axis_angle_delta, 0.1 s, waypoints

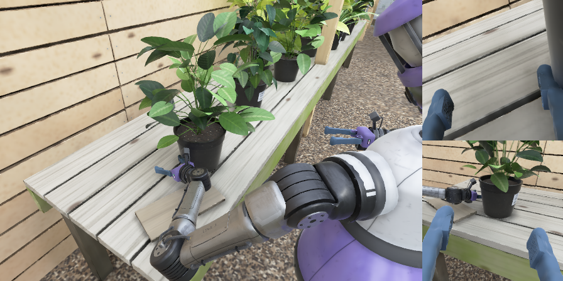R 389 -79 240, 42 90 -9, 88 -43 -20, 88. L 580 489 51, 84 48 -26, 50 -87 -2, 99. Camera -227 489 720, 80 -18 -57, -21 -98 0

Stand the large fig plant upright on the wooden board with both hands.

right position: 0.3 1.5 -1.1; rotation: 0.67 -0.60 0.43 1.4; gripper: 6.1
left position: 0.3 0.1 0.6; rotation: 0.52 -0.07 -0.85 3.3; gripper: 5.9
